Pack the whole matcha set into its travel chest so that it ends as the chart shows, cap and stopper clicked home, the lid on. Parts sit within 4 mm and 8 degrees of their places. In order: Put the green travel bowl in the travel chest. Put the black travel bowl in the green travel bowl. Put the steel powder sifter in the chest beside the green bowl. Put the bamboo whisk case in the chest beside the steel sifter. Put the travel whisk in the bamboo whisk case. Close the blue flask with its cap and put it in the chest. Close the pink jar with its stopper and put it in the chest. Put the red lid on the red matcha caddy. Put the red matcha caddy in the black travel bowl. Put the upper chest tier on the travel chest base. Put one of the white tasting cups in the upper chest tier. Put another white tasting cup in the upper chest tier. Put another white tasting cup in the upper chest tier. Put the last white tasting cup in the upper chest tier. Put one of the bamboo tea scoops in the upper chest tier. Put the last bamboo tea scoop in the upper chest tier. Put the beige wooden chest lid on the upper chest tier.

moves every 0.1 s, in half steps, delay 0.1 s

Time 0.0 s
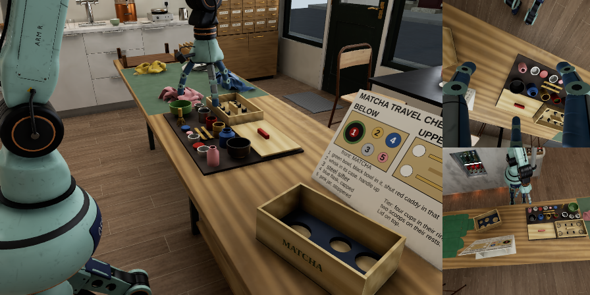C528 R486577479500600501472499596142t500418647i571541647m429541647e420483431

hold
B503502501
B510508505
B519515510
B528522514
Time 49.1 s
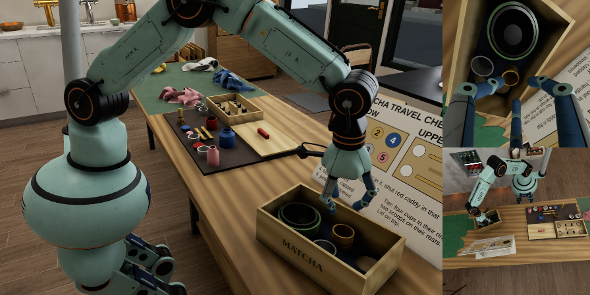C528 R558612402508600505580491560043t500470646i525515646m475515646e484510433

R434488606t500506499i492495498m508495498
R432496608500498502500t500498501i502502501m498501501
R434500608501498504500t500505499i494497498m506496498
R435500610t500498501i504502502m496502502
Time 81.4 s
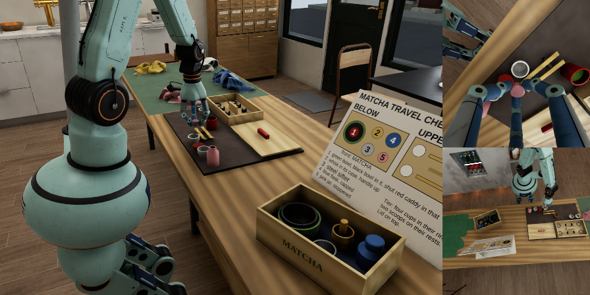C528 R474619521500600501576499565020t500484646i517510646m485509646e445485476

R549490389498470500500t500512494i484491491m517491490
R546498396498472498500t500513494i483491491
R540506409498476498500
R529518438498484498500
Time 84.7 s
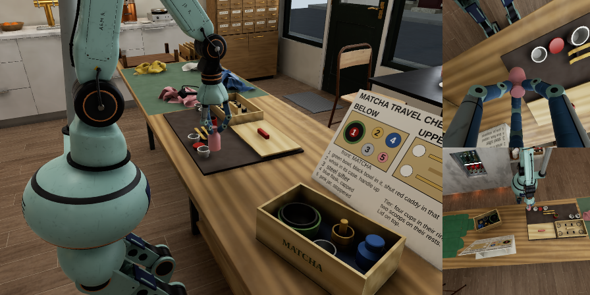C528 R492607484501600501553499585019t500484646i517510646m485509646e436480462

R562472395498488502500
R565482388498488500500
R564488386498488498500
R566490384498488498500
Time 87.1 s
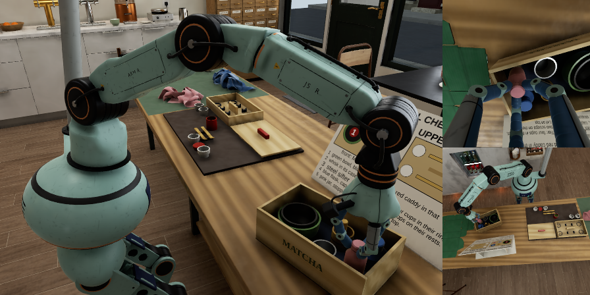C528 R561620368500600500511500599019t500484646i517510646m485509646e491532413

R500514500t500512494i483490490m517491490
Rt500511495i485491492m515492492
hold
hold
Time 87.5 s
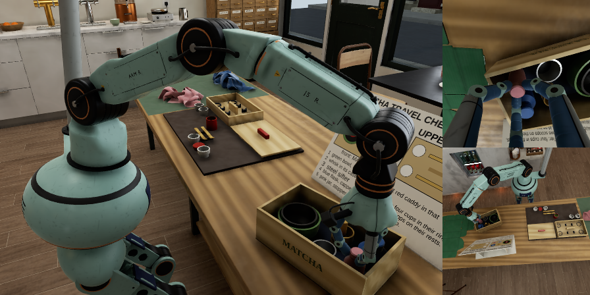C528 R561622368500600500511500599020t500484646i517509646m485509646e492533413

R500504500
R500512498
R500518498
R502520500
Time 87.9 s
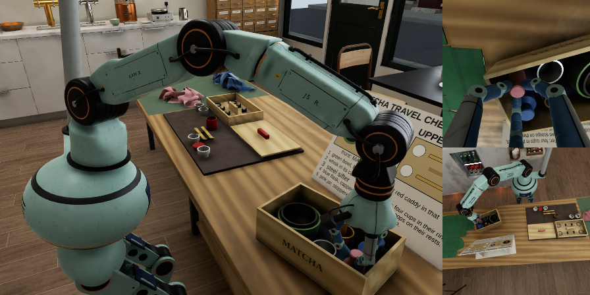C528 R561624367500600500511500599020t500484646i517509646m485509646e492534413

R500514500t500512494i483491491m516491491
Rt500514493i481490490m518490490
R500500500t500515492i479489488m520489488
Rt500516492
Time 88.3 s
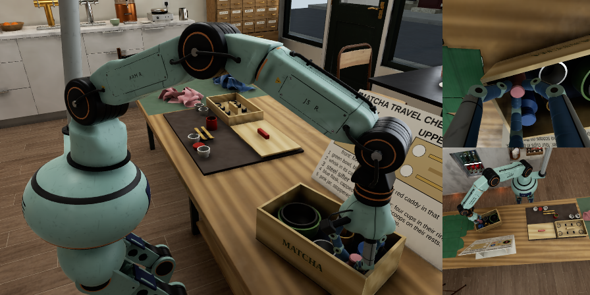C528 R561626367500600500511500599019t500484646i517510646m485509646e492535413

Rt500514493i481489489m519490489
Rt500506497i491495496m509495496
Rt500499500i501500500m499500500
Rt500497500i502501500m498501500
Rt500496500i504502500m496502500
Rt500493500i505503500m494503500
Rt500493500i505504500m495503500
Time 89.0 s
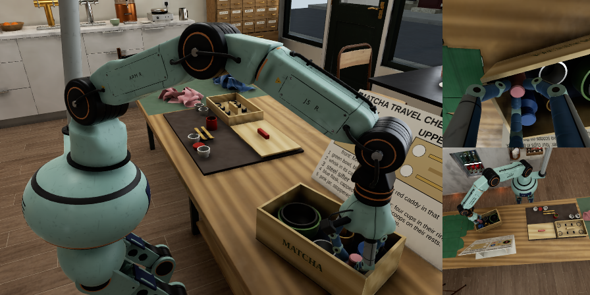C528 R561626367500600500511500599027t500480646i520511646m482510646e492535413

Ri501501500
hold
R500490500t500498501
R500476498
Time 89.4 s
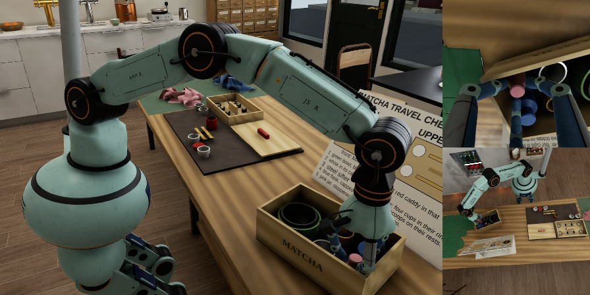C528 R561626368500600500511500599035t500475646i523513646m478513646e492534413

R500470500
R500472500t500501500
R500480500t500501500
hold
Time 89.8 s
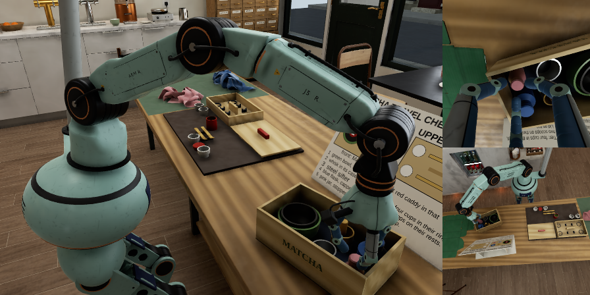C528 R561620367500600500511500599036t500474647i522513646m478513646e491532413

hold
hold
R497480505t500491500i508505500m492504500
R491460516t500486500i512507500m488507500
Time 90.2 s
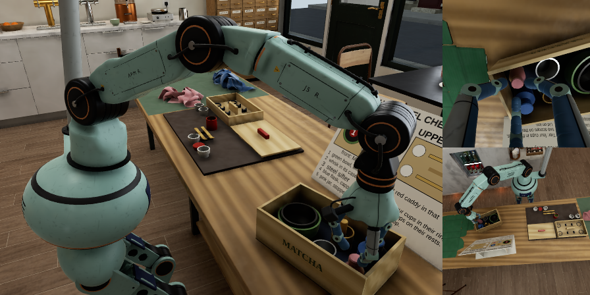C528 R561619368500600500511500599036t500474647i522513646m477513646e491531414

R472462548
R454474582
R443486600
R438496607
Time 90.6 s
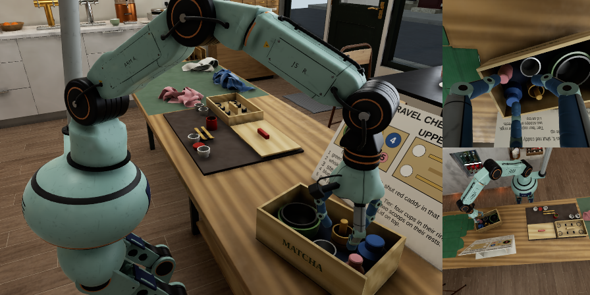C528 R554612380501600500511500599062t500461647i534519646m466519646e484513425

R437504609
R437506609
R437506609502502502500
R437506609
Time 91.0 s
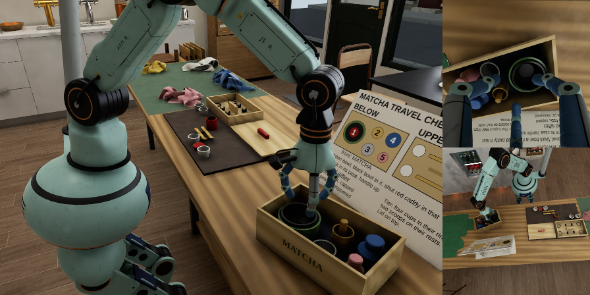C528 R538613407501600500512500599063t500460647i534520646m466520646e474499439

R438506607
R438506607
R438508607
R439508609
